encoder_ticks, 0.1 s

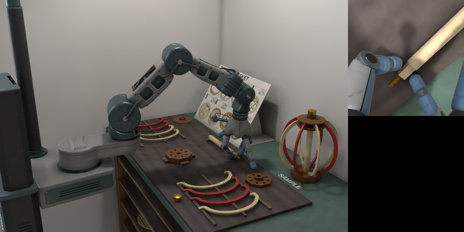R joints 10 8 39 88 -12 54 -4, 649 -122 40, 1 13 -99, 100 -8 0, 24, tips 0 -21 157, 124 0 138, 0 22 158, -124 0 138. Torso joints 571. Base. Camera -287 -1317 753, 45 82 -35, 87 -49 -2
2164,2142,2494,3051,1913,2662,2001,24,0,-21,157,124,0,138,0,22,158,-124,0,138,571,0,0,2048

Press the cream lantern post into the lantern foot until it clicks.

2164,2142,2494,3052,1913,2661,2001,23,0,-20,157,124,0,138,0,21,158,-124,0,138,571,0,0,2048
